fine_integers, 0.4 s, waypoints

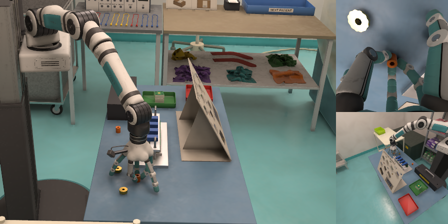R 388 -613 839, -1 0 -100, 63 78 0, 15, tips 0 -15 146, 90 -29 145, 10 13 146, -9 12 146, -94 -30 143. Base. Camera 204 -1991 1802, 18 87 -45, 98 -18 4
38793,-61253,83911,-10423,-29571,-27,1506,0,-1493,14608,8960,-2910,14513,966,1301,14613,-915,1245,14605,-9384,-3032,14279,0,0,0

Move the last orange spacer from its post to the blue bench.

38775,-61207,83791,-10476,-29555,-12,1529,0,-1587,14580,9141,-2912,14414,987,1410,14568,-1033,1282,14576,-9271,-2998,14333,-1,-5,1
